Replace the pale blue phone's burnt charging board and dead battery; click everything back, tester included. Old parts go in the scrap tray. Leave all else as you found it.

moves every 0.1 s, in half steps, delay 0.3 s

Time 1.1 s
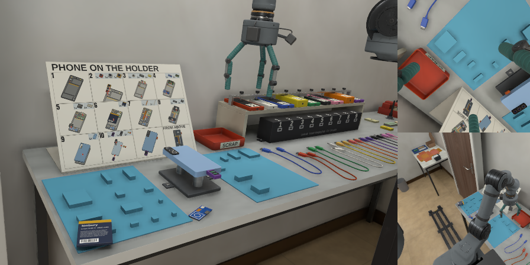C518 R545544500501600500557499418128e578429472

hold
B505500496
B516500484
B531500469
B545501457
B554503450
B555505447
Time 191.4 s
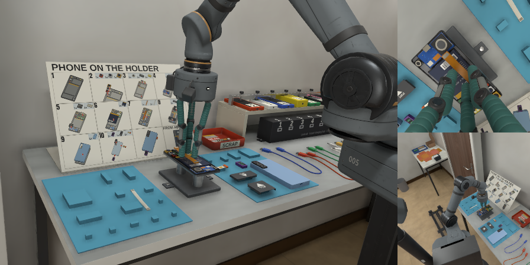C518 R507576451499600499418499443020e537463420

R500500500
hold
hold
R501506498500502500500
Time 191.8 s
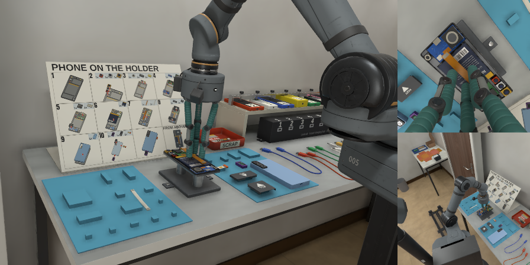C518 R508576452500600500418500443020e538463421

R501512496498502499510
R501514496
R500512500
R500508500
hold
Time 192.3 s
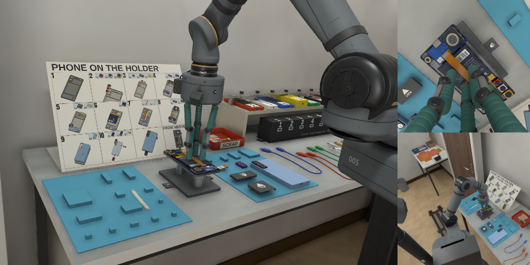C518 R508578452501600499418500443029e537464421

R500504500500500500492
hold
R500504500500500500492
R498504499500500500497
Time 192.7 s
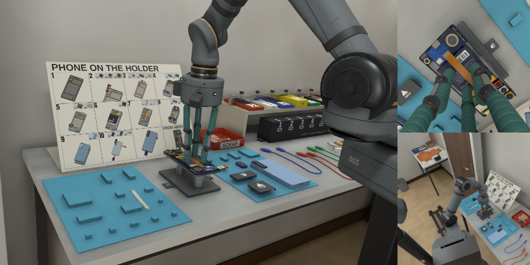C518 R508579452500600499418500443029e537464421

hold
R500502500
R500498500
R500492500
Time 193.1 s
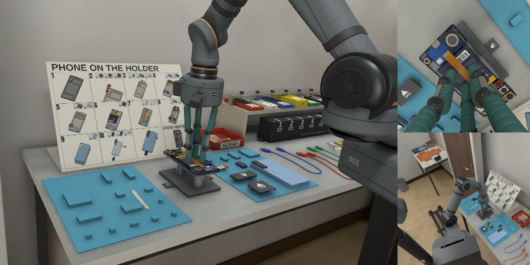C518 R508579452501600500418500443024e537464421

R500488500
R498488499500500500476
R496494499
R493502500
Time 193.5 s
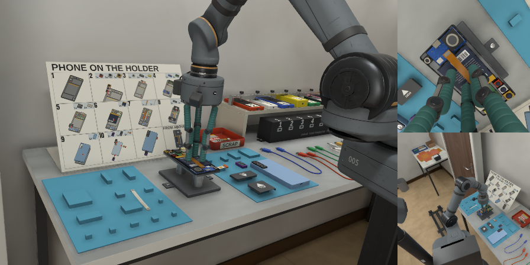C518 R508578452500600500418500443024e537463421

R493512500
R497516500
R500520500
R501522498
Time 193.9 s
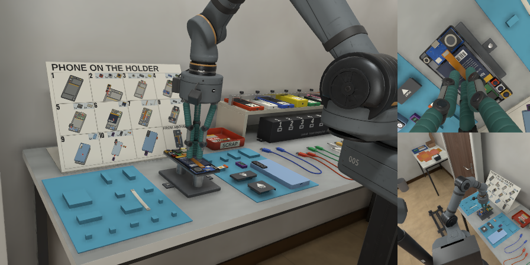C518 R507578451501600499418500443004e537464421

R501526498
R501534498
R501536498
R501534498
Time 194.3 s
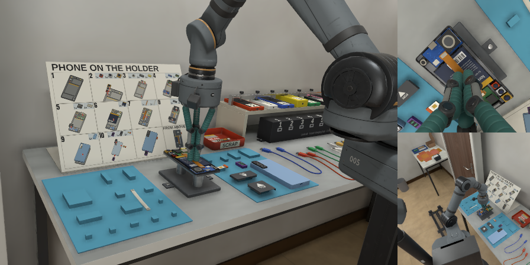C518 R507579451500600500418500443002e536465422

R501522498
R500506500
R500492500
R500478500
